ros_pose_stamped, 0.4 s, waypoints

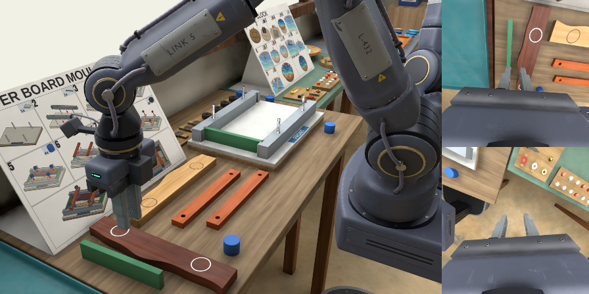R 301 -483 193, 0 0 -100, 48 -88 0, 36. L 414 484 108, 0 0 -100, 5 -100 0, 19. Base. Camera 5 892 515, 45 -77 -45, -86 -50 0
right_pose: {position: {x: 0.3010, y: -0.4829, z: 0.1931}, orientation: {x: -0.968, y: -0.249, z: 0.000, w: 0.002}}
right_gripper: {position: 0.0357}
left_pose: {position: {x: 0.4138, y: 0.4840, z: 0.1079}, orientation: {x: 1.000, y: 0.025, z: -0.002, w: 0.001}}
left_gripper: {position: 0.0191}
base: {forward: 0.0000, left: 0.0000, turn_left: 0.000}

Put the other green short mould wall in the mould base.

right_pose: {position: {x: 0.3009, y: -0.4827, z: 0.1934}, orientation: {x: -0.968, y: -0.249, z: 0.000, w: 0.002}}
left_pose: {position: {x: 0.4113, y: 0.5070, z: 0.0793}, orientation: {x: 1.000, y: 0.029, z: 0.001, w: -0.001}}
base: {forward: 0.0001, left: 0.0000, turn_left: 0.000}
